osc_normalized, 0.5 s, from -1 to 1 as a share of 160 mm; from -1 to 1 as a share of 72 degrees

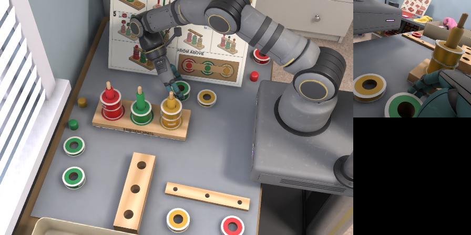R 402 -95 799, -49 -9 -87, -17 98 0, 58, tips 13 4 105, 20 74 106, 5 74 105. Base. Camera 296 720 1848, 8 -56 -83, -99 -16 2

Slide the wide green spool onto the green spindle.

[-0.001, 0.002, -0.026, 0.000, 0.000, 0.000, 0.07, -0.002, 0.070, -0.007, 0.003, -0.020, 0.000, -0.004, -0.022, -0.004, 0.000, 0.000, 0.000]
